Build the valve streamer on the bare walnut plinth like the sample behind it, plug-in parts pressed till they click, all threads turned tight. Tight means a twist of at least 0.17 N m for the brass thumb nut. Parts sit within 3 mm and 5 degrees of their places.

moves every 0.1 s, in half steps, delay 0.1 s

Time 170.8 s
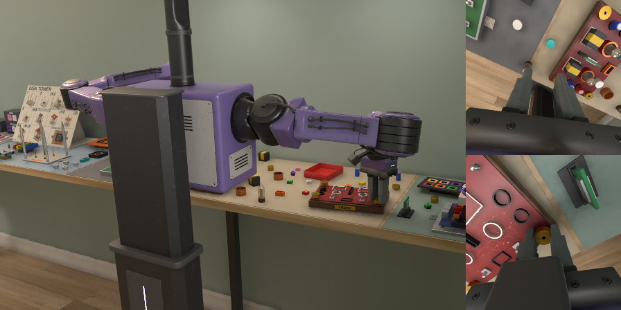C516 R596642598500600500559500419022e583571517 L448609690500600500597500477032e367564672

hold
hold
hold
R500496500
R504474508500492500500
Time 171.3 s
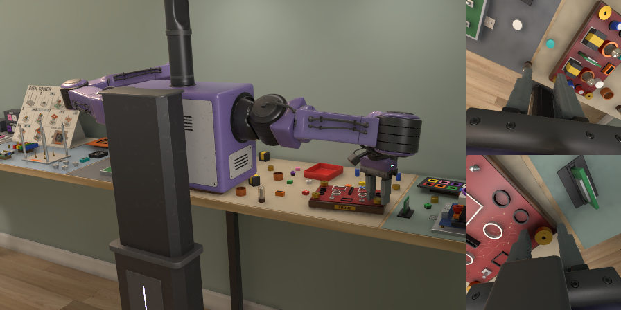C516 R596642598500600500559500419039e583571517 L448609690500600500597500477032e367564672

R510452519500480500500
R527446546500450500500
R543452574500422500500
R557470597500398500500
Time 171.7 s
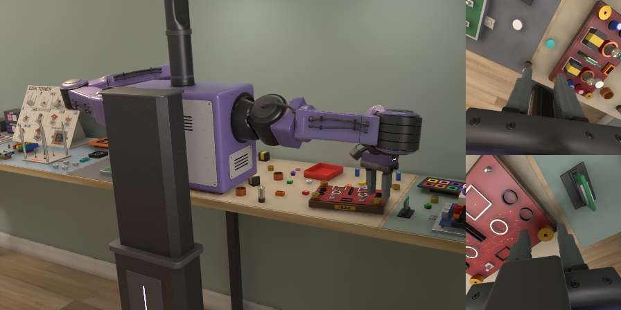C516 R598636601500600500569500427039e585566522 L448608690500600500597500477032e367564672

R564482610500388500500
R566492614500382500500e525440633
R566498614500380500500e518466635
R565500613500380500500
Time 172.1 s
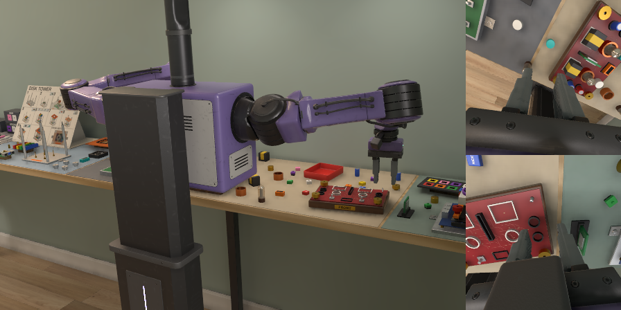C516 R608633617500600499597500476039e590555541 L448609690500600500597500477032e367564672

R565504613500380500500
R565508613503380500500
R562516611503386500500
R551530589503406500500
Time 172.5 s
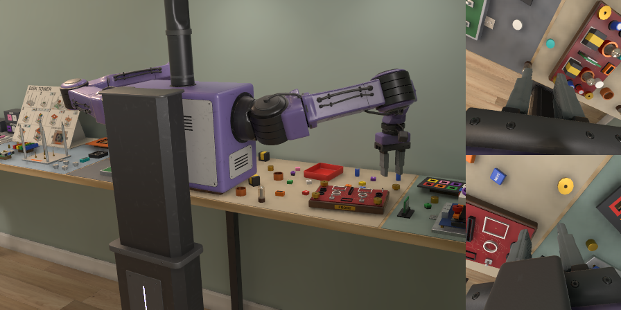C516 R618634634500600499593501537039e590555561 L448609690500600500597500477032e367564672

R536542563501432498500
R520538535
R510524516501482498500
hold
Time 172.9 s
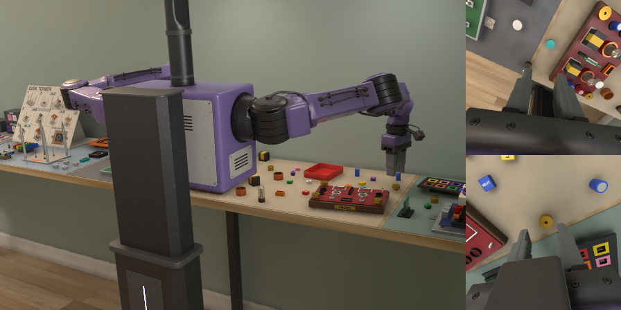C516 R623639644500600500574501567039e589560572 L448609690500600500597500477032e367564672

hold
hold
hold
R503522497500498500500
R502544494e501526498
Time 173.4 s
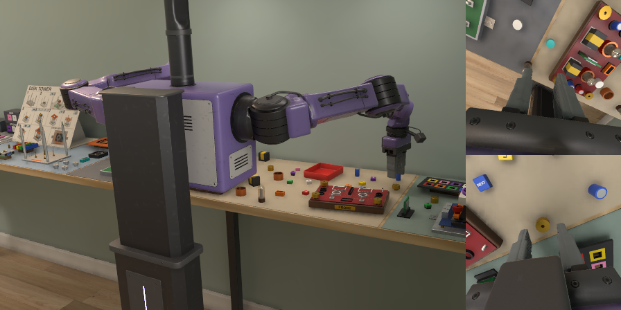C516 R624640644500600500573500568039e589560572 L448609690500600500597500477032e367564672

R502560494
R502560494500498500500
R503544497
hold
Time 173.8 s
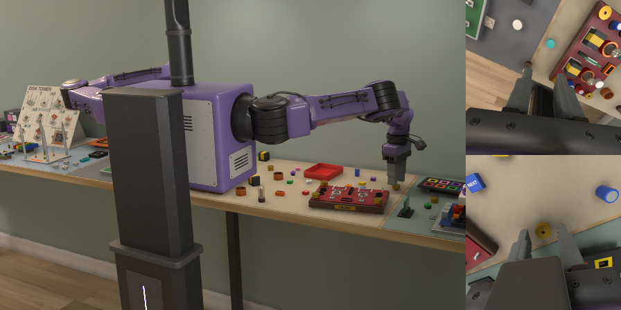C516 R624648644500600500572500569039e589565573 L448609690500600500597500477032e367564672

hold
hold
hold
R498500499500500500461
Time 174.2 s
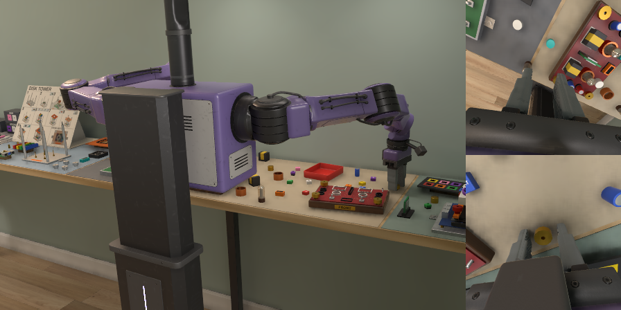C516 R624650643500600500572500570039e589566573 L448609690500600500597500477032e367564672

hold
hold
hold
R500494500
R500474500500498500500
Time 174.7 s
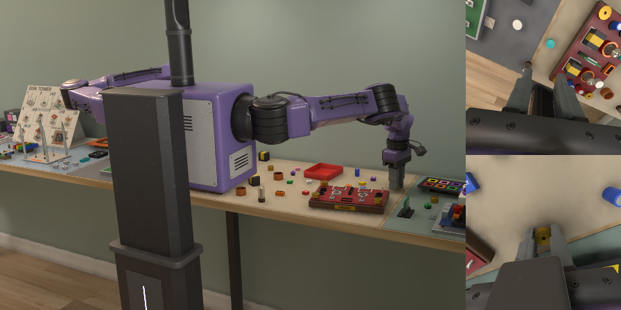C516 R624650643500600500572500570022e589565573 L448609690500600500597500477032e367564672

R497448495500490500500
R485422480500466500500
R469410462500440500500
R457414449500414500500
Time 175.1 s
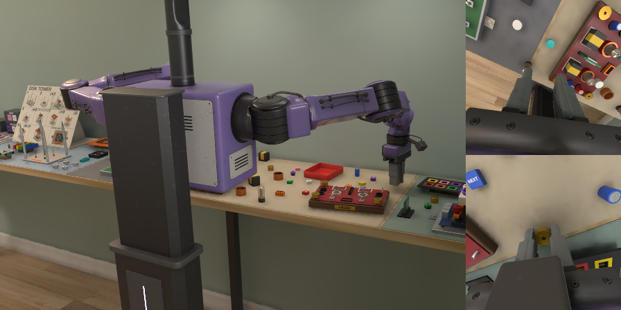C516 R623643642500600500566500575022e590561568 L448609690500600500597500477032e367564672

R449428439500398500500e512480404
R445442434499390502500e508492403
R444456433497386500500e504502407
R445470434497386500500e500508412
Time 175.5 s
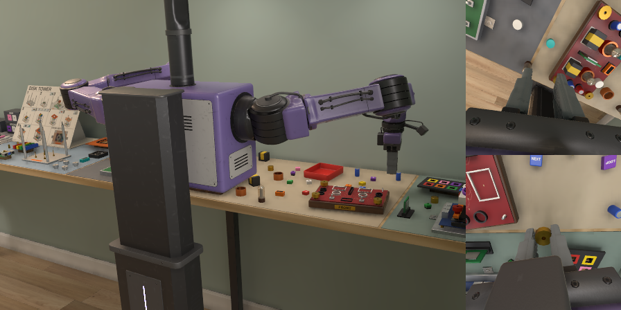C516 R616632633500600501522499598022e591558553 L448609690500600500597500477032e367564672

R446488437497392500500e498518421
R459512453500416500500e499522445
R474534468499446502500
R489534485
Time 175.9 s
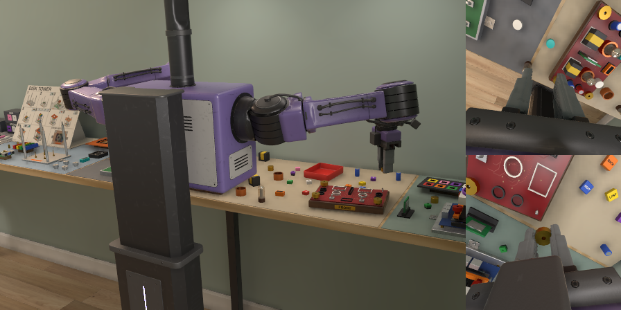C516 R608630625501600500469500595022e591561543 L448608690500600500597500477032e367564672

hold
R498510499
hold
hold
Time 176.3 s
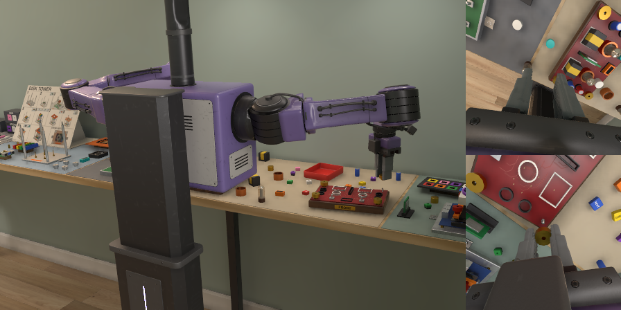C516 R607634624500600500463500593022e591561543 L448609690500600500597500477032e367564672

hold
hold
R500502500
R500504500
R500508500
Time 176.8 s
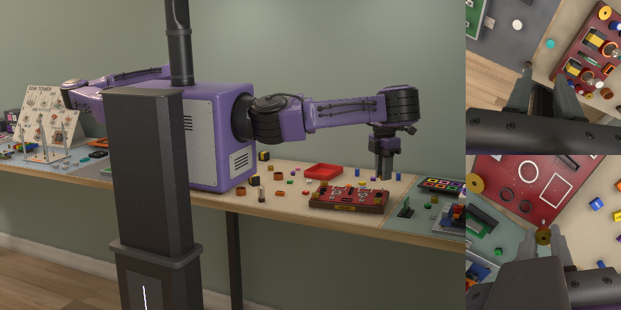C516 R607634623500600500463500593022e591562543 L448609690500600500597500477032e367564672

R500512500
R500514500
R500514500
R500514500
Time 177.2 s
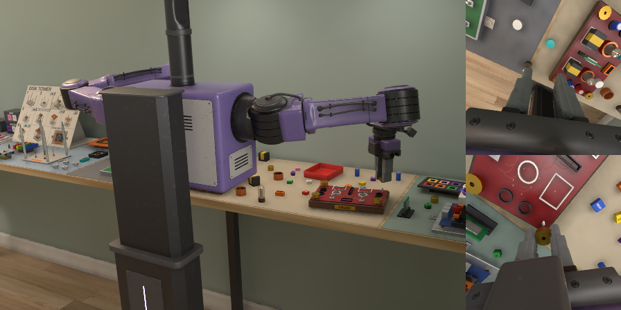C516 R607636623500600500463500593022e591562543 L448609690500600500597500477032e367564672

R500514500
R500516500
R500516500
R500516500
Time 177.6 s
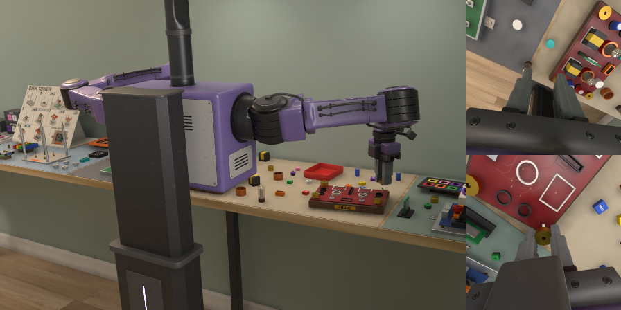C516 R607638623500600500463500593022e591562544 L448609690500600500597500477032e367564672

R500516500
R498516499
R498516499
R500516500
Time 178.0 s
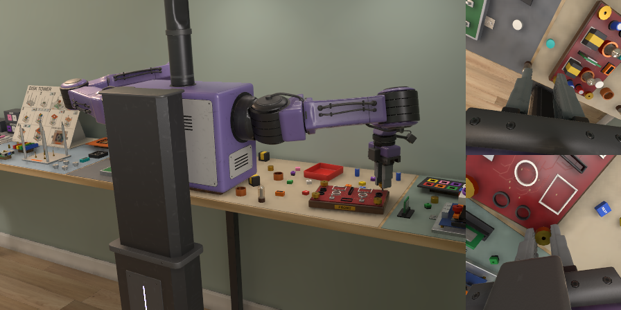C516 R607640623500600500463500593022e591563544 L448609690500600500597500477032e367564672

R500516500
R500516500
R500516500
R500520500
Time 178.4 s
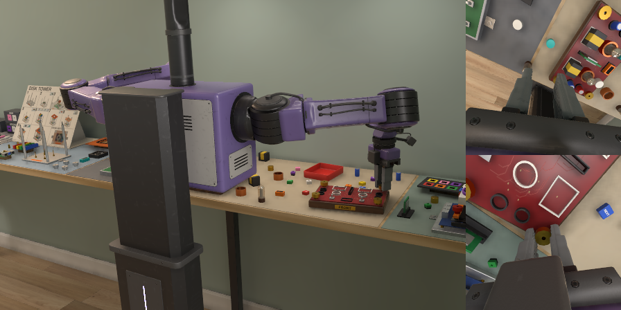C516 R607642623500600500463500593022e592563545 L448608690500600500597500477032e367564672

R502502501
hold
hold
hold
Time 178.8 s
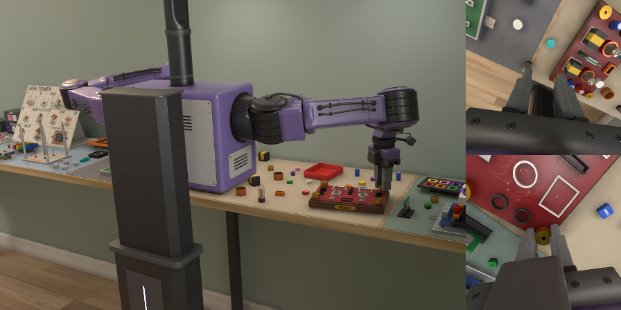C516 R607642623500600500463500593022e591563545 L448609690500600500597500477032e367564672

hold
hold
R500502500501544498500
R500502500501590498500
R500502500501632498500
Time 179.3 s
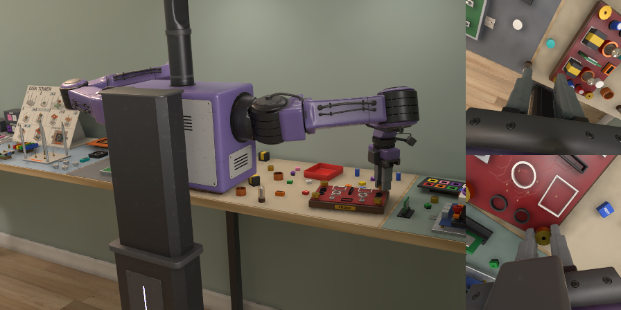C516 R607642623500600500477500597022e591563545 L448608690500600500597500477032e367564672

R500502500502650501500e500494503
R500502500502656501500
R500502500502658501500
R500502500502660501500
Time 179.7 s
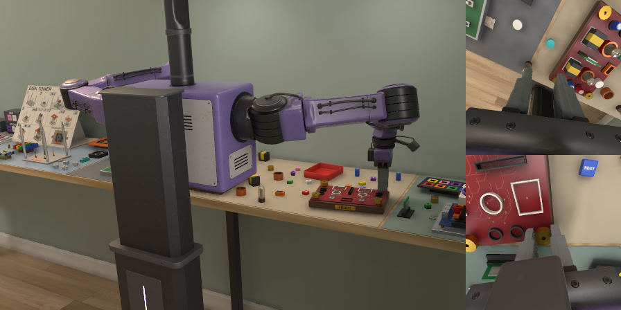C516 R607642623500600500552500585022e591561545 L448608690500600500597500477032e367563672

R500502500500660500500
R502502501500660500500e499490504
R502502501500658500500
R502502501501658498500
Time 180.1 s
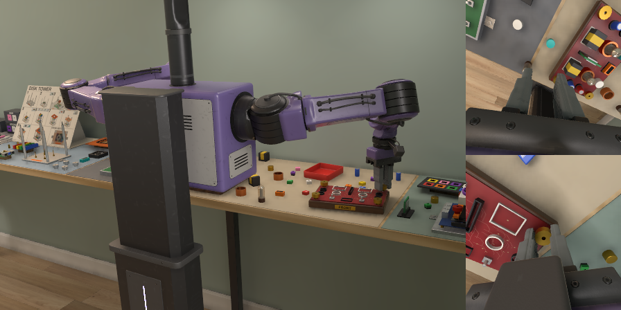C516 R607642623500600500598500520022e591559546 L448609690500600500597500477032e367564672

R502502501501658498500
R502502501501658498500e499488507
R502502501501660498500
R502502501501660498500
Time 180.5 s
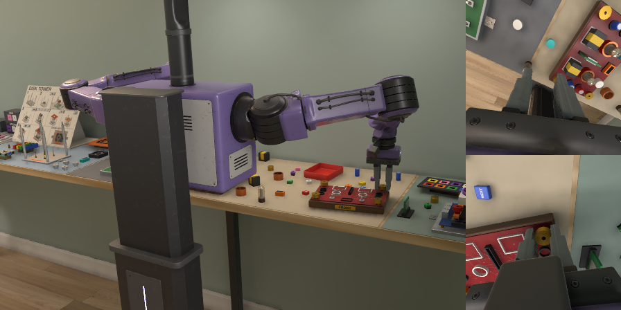C516 R607642623500600500581500442022e591557547 L448608690500600500597500477032e367564672

R502502501501660498500
R502502501500658500500e496480507
R502502501500658500500
R502502501500658500500e496482507
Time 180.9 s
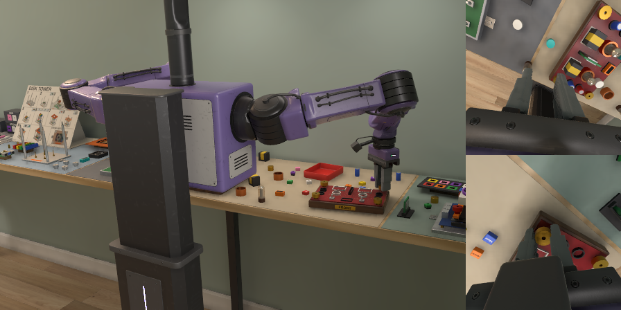C516 R607642623500600500513500401022e591554548 L448609690500600500597500477032e367564672

R502502501501658498500
R502502501501658498500
R502502501501652498500e494474513
R503502500500614500500
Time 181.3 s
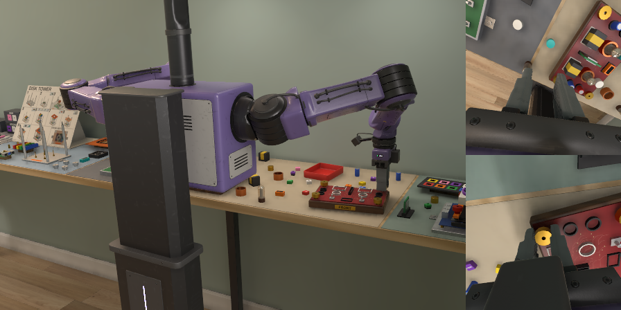C516 R607642623500600500436500423022e590550550 L448608690500600500597500477032e367564672

hold
R503502500500530500500
hold
hold
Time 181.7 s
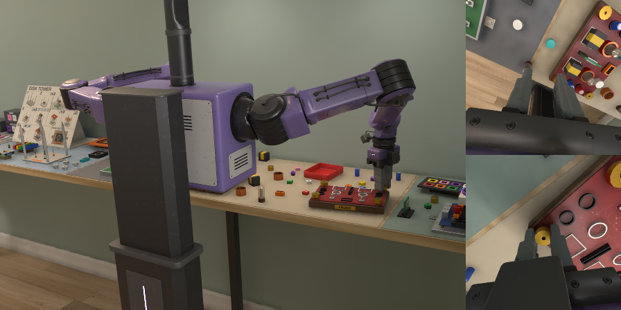C516 R607642623500600500417500445022e590549551 L448609690500600500597500477032e367564672

hold
R500500500
hold
hold
hold
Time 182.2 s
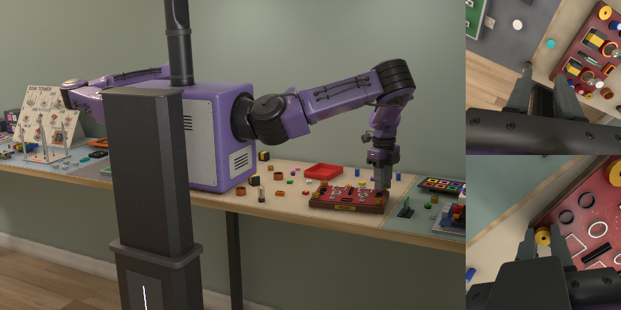C516 R607642623500600500416500445022e589549551 L448609690500600500597500477032e367564672

R501502498500454500513
R501502498500410500500e505520491
R501502498500370500500
R500500500500352500500
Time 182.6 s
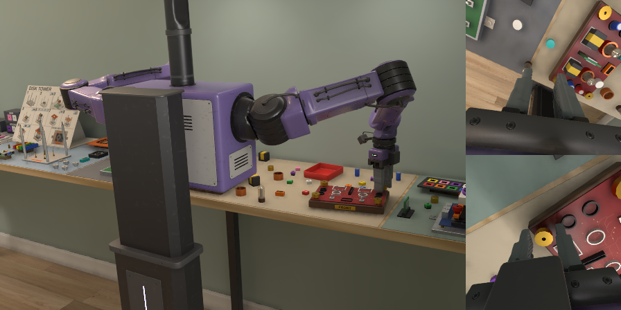C516 R607643623500600500438500421035e590550550 L448609690500600500597500477032e367564672

R500500500500346500500e506528487
R500500500500344500500
R500500500500344500500
R501500498500344500500
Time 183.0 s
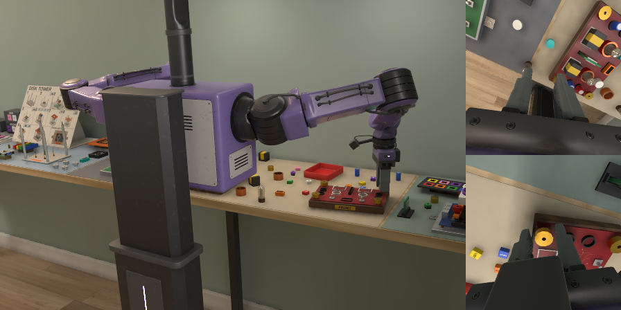C516 R607643623500600500514500401035e591554548 L448608690500600500597500477032e367564672

R500500500500344500500e503522490
R498500499500344500500
R500500500498344499500
R500500500498344499500
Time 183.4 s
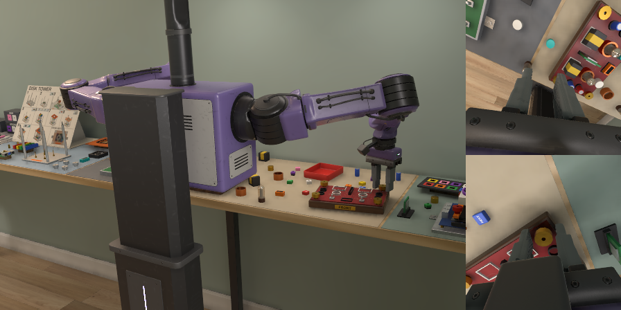C516 R607643623500600500575500434035e591556547 L448609690500600500597500477032e367564672

R500500500498344499500e501514493
R500500500500344500500
R500500500500344500500
R500500500500344500500e501514493
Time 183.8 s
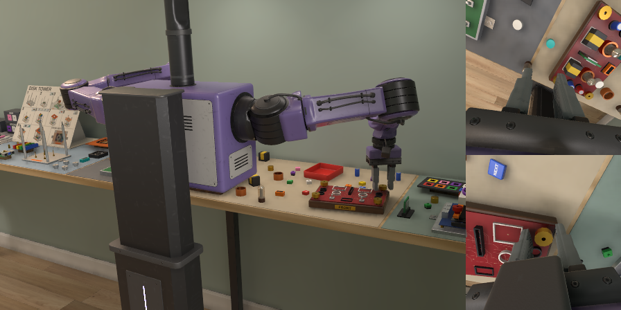C516 R607643623500600500598500518035e591559546 L448609690500600500597500477032e367564672

R500500500500344500500
R498500499498344499500
R500500500498344499500e501514496
R500500500498344499500
